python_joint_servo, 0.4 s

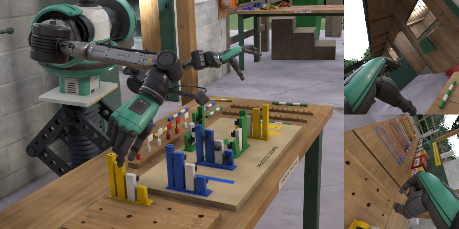R joints 112 70 -117 66 61 -104 88, 403 -651 967, -37 2 -93, -22 -97 6, 14, tips 15 26 124, 15 68 125, 6 43 74, -10 40 66, -22 39 60. L joints 12 23 -15 117 -48 -64 62, 570 318 969, 63 43 -65, -53 -37 -76, 96, tips 15 12 123, 21 -106 124, 4 -106 125, -13 -107 122, -28 -104 102. Torso joints 256. Base. Camera 757 -1503 1345, -26 92 -30, 96 26 -6
right.servo_j([1.957, 1.227, -2.047, 1.160, 1.064, -1.820, 1.540])
right.gripper.move(0.014)
right.move_thumb(0.015, 0.026, 0.124)
right.move_index(0.015, 0.068, 0.125)
right.move_middle(0.006, 0.043, 0.074)
right.move_ring(-0.010, 0.040, 0.066)
right.move_little(-0.022, 0.039, 0.060)
left.servo_j([0.206, 0.397, -0.261, 2.037, -0.834, -1.119, 1.080])
left.gripper.move(0.096)
left.move_thumb(0.015, 0.012, 0.123)
left.move_index(0.021, -0.106, 0.124)
left.move_middle(0.004, -0.106, 0.125)
left.move_ring(-0.013, -0.107, 0.122)
left.move_little(-0.028, -0.104, 0.102)
torso.move(0.256)
base.move(0.000, 0.000, 0.000)

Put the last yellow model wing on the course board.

right.servo_j([1.907, 1.197, -2.044, 1.069, 1.093, -1.799, 1.544])
right.move_index(0.015, 0.067, 0.125)
right.move_little(-0.021, 0.039, 0.059)
